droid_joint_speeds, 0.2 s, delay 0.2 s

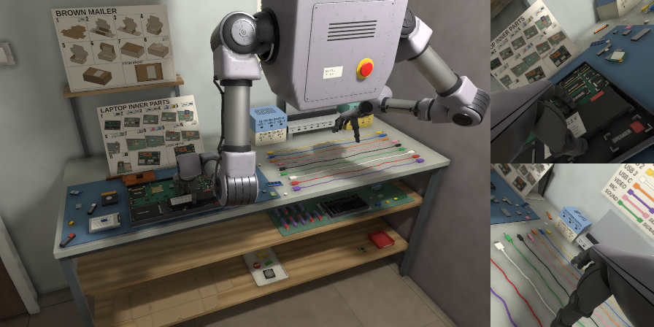R joints -37 43 125 26 -44 13, 320 -370 172, 0 0 -100, 97 25 0, 96, tips 15 -12 123, 26 105 124, 5 106 125, -16 106 122, -40 102 103. L joints -26 8 104 8 -42 1, 318 306 41, -1 -2 -100, -100 2 1, 57, tips 15 -10 124, 24 -82 125, 5 -82 126, -14 -83 121, -34 -76 109. Torso joints 628. Base. Camera -734 506 814, 80 -32 -52, -37 -93 0

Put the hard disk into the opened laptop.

[0.00, 0.00, 0.00, 0.00, 0.00, 0.00, 0.00, 0.000, 0.000, 0.000, 0.000, 0.000, 0.000, 0.000, 0.000, 0.000, 0.000, 0.000, 0.000, 0.000, 0.000, 0.000, -0.03, 0.03, 0.12, 0.00, -0.09, 0.03, 0.35, 0.000, -0.006, 0.000, -0.001, 0.005, 0.000, 0.000, 0.002, -0.005, 0.000, 0.000, 0.000, -0.002, -0.009, 0.000, 0.000, 0.000, 0.000, 0.00]
